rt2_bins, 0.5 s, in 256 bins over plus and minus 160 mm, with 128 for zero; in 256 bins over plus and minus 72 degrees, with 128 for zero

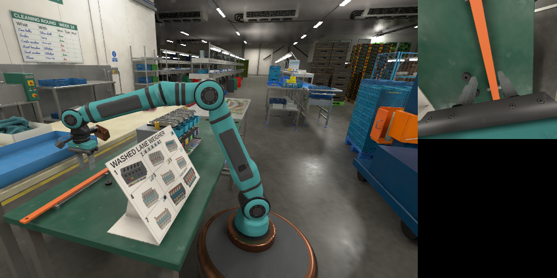R 196 771 98, 0 0 -100, 48 88 0, 46. Base. Camera -708 437 531, 91 -23 -34, -24 -97 2

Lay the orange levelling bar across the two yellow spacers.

0 118 138 121 128 128 128 148 128 128 128
